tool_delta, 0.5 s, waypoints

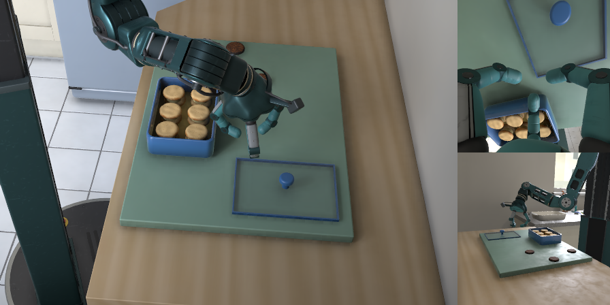R 76 840 848, 13 99 5, -80 13 -59, 39, tips 0 -28 136, 24 14 136, -24 14 135. Base. Camera 1829, 3 72 70, 100 -4 0

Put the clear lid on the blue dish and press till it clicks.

R573490518491494461492t500503499i494496498m505497498 B500500500
